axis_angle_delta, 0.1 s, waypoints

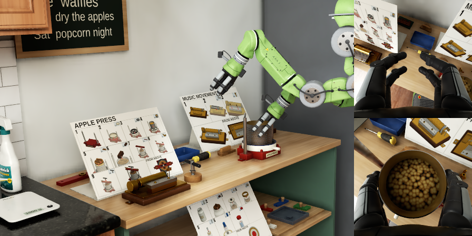R 501 22 124, 64 17 -75, 27 -96 1, 126, tips 18 -76 146, 18 74 147, -18 74 147, -18 -73 147. L 574 284 335, 61 7 -79, 9 -100 -2, 27, tips 18 22 146, 18 -21 146, -18 -21 146, -18 21 147. Base. Camera -309 2028 592, 52 -83 -19, -85 -52 -4

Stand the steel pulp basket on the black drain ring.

right position: 0.0 0.0 2.0; rotation: -0.80 0.54 -0.27 0.2; thumb: 0.0 0.1 0.1; index: 0.0 0.0 0.0; middle: 0.0 -0.1 0.0; ring: 0.0 0.1 0.1
left position: 0.1 0.0 0.0; gripper: 2.6; thumb: 0.0 0.0 0.0; index: 0.0 0.0 0.0; middle: 0.0 0.0 0.0; ring: 0.0 0.0 0.0
base: 0.0 0.0 0.0
